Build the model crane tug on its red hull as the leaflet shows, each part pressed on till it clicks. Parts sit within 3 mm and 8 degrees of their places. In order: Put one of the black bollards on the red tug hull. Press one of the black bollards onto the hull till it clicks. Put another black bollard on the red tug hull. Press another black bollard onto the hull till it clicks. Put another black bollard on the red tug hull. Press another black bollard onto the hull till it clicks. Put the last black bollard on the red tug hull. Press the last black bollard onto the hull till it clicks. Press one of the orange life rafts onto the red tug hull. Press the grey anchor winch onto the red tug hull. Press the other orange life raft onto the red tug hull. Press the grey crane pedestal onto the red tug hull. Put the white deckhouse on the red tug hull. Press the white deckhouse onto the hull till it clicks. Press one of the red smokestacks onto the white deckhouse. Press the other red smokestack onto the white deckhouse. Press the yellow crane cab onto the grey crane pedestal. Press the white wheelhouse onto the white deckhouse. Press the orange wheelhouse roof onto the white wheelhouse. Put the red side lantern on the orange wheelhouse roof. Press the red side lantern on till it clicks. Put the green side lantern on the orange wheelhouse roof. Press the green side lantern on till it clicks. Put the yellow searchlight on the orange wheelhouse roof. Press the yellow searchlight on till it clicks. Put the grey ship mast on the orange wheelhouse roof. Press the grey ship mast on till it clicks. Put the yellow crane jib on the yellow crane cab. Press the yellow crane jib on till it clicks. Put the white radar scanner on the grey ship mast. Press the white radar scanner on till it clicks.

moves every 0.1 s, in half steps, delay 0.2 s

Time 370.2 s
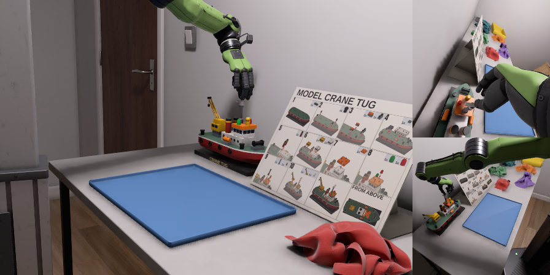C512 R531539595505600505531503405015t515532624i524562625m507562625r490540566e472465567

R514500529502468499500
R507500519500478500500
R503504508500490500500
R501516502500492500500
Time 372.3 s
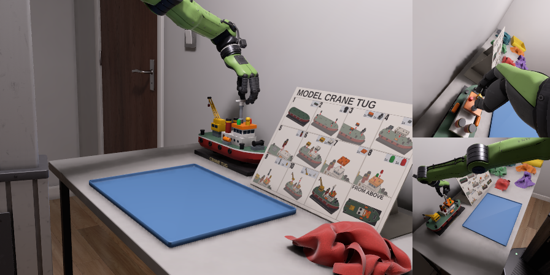C512 R534542601503600507556504417015t515532624i524562625m507562625r490540566e471469565

R495484489500518500500
R493494478500524500500
R492498472498528501500
R492498472498526501500
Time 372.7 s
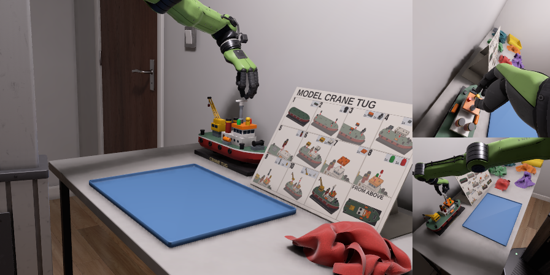C512 R533539601504600507549504413015t515532624i524562625m507562625r490540566e472468565

R493500481498518501500
hold
hold
hold
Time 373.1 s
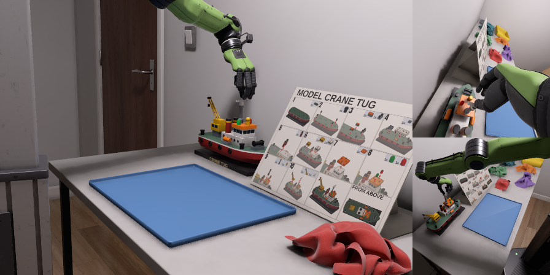C512 R532539595505600506534504406015t515532624i524562625m507562625r490540566e472465566

R494500499500504500500
R491502497500508500500
R492504498
R496506498500500500500
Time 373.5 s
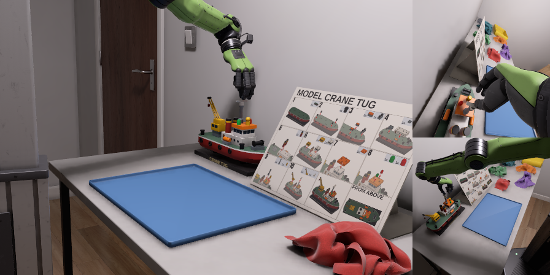C512 R531539595505600505531504405015t515532624i524562625m507562625r490540566e472465566

R499506498
R500506500
R498504501
R498506501t500499500
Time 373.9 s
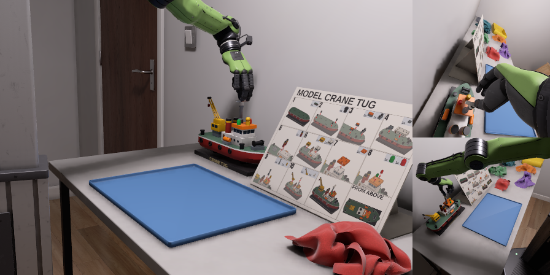C512 R530540595505600505531504405015t515532624i524562625m507562625r490540566e472465567

R498510501499500498500
R498514501501498497500
R496520500t500498501
R494522499499498498500t500497501
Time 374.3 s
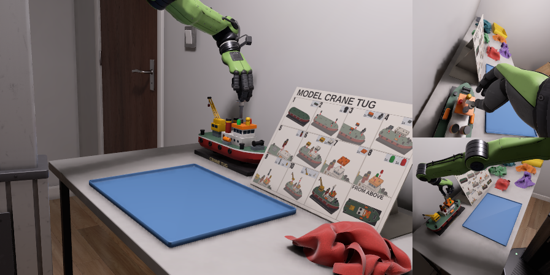C512 R530540595506600506531504405014t515533624i524562625m507562625r490540566e472466567

Rt500496501
R499520498
R499520498496500500500t499494502
hold
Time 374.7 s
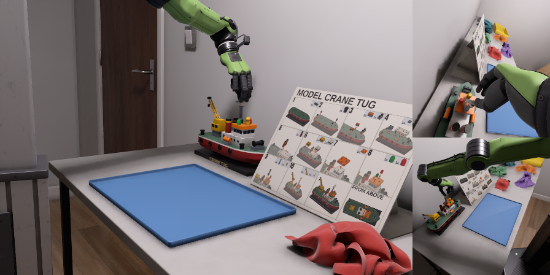C512 R530541595507599508532505405012t516534623i524562625m507562625r490540566e471465567

Rt499493502
R499518498t499493502
R502504496495502503500t499492502
R505490497496504505500t499492503
R504488500t499493502
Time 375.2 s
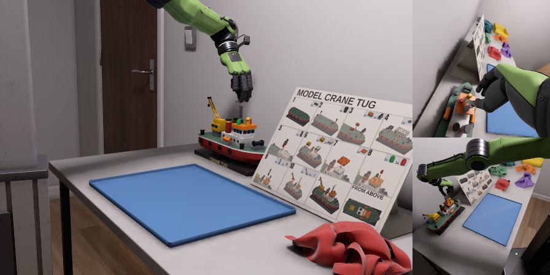C512 R530541595507599507531505405013t515533623i524562625m507562625r490540566e471465567

Rt500499500
Rt500504499
hold
Rt500504499
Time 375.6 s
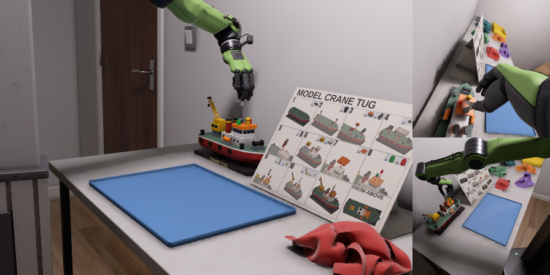C512 R531539595505600506530504405020t515526626i524562625m507562625r490540566e472464567

hold
R500502500
hold
hold
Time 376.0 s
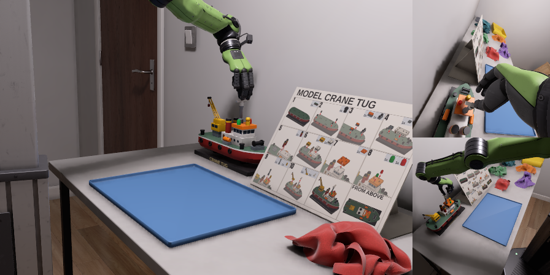C512 R531539595505600506530504405016t515531625i524562625m507562625r490540566e472464567

R499500498
hold
hold
R501474502497502502500t500491500i500509500m500509500
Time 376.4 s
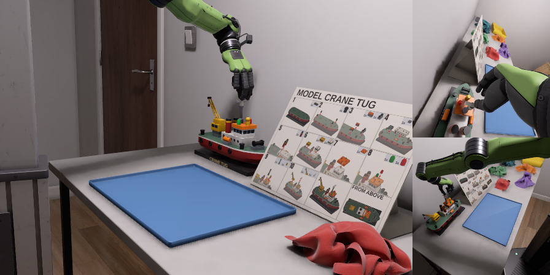C512 R530539595505600506530504405015t515531624i524562625m507562625r490540566e472464567

R500446500494504506500t500483500i500517500m500518500
R500426500495500515500t500479500i500521500m500521500
R497420499495494522500
R494434499498486527500
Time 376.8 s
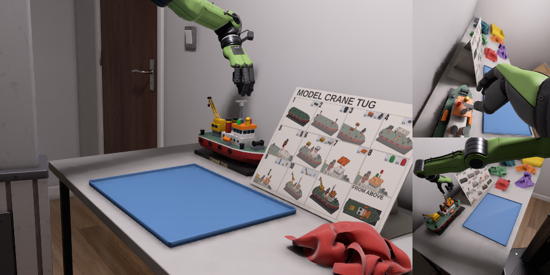C512 R531534595504600503528502404031t515524625i524570625m507570625r490540566e473463566

R492454498499480529500
R489470498499476529500
R488476496498474527500
R488482493498474527500
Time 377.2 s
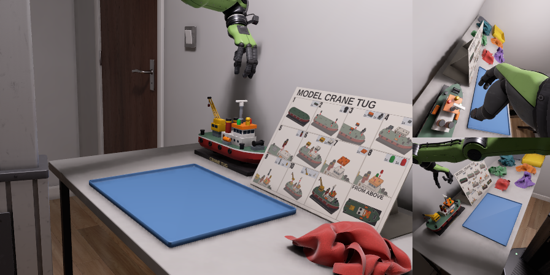C512 R529521595485599501536506407060t515509624i524584625m507584625r490540566e476457565

R487484491499474529500
R488486489499474529500
R487488487499474529500
R486490485498472527500
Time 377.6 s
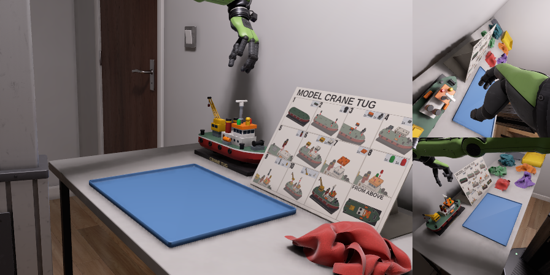C512 R526516593466594496551515415060t515509624i524584625m507584625r490540566e478454564

R486492485498472527500
R488494484500474526500
R489496483500474526500
R489496483500472526500
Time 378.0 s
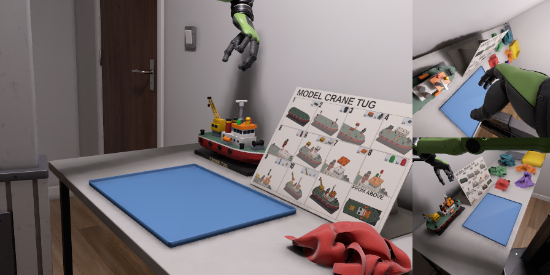C512 R523514590450585486563525426060t515509624i524584625m507584625r490540566e479452564

R489496483500472526500
R486496483499478524500
R484498482497486521500
R490498488
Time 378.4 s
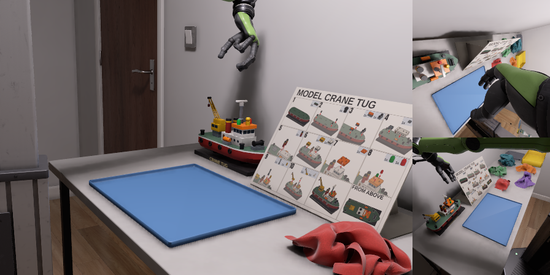C512 R520512586437573474570540441060t515509624i524584625m507584625r490540566e480450563

hold
hold
R497500499500500500500
hold
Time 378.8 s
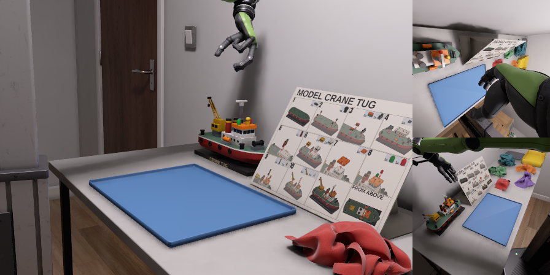C512 R518512584433568470570544443060t515509624i524584625m507584625r490540566e480450563

hold
hold
hold
hold
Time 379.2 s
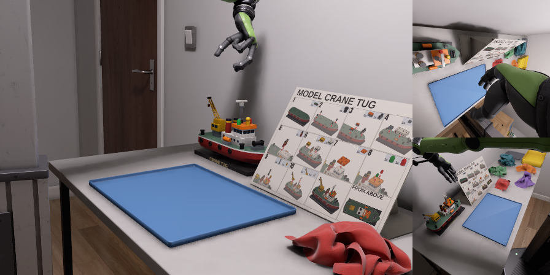C512 R518512584433568470570544443060t515509624i524584625m507584625r490540566e480450563

hold
hold
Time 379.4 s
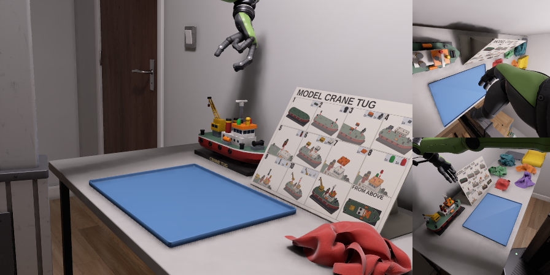C512 R518512584433568470570544443060t515509624i524584625m507584625r490540566e480450563

hold
hold
R500498500500500500500
done
